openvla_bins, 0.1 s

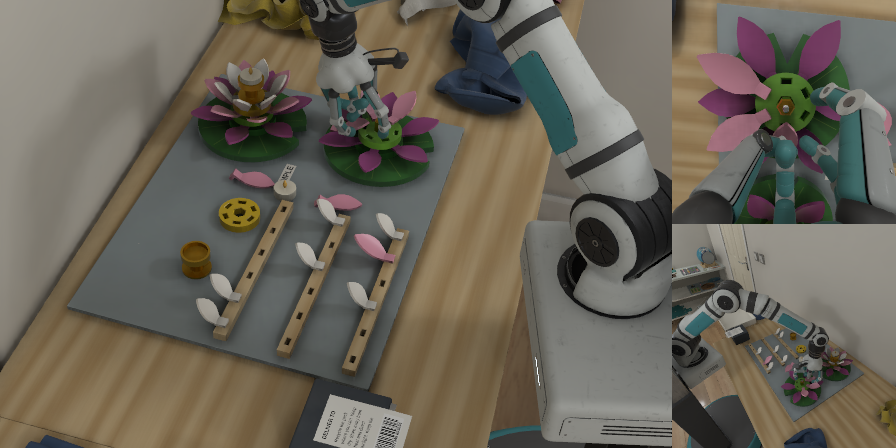R 39 -184 1846, 22 72 66, -90 42 -16, 22, tips 0 12 131, 58 -19 147, 17 23 147, 11 -13 106, -27 -9 147. Base. Camera 1246, 3 -71 -71

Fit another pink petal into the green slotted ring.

128 129 129 128 128 128 31 128 128 128 128 128 128 128 128 128 128 128 128 128 128 128 128 128 128
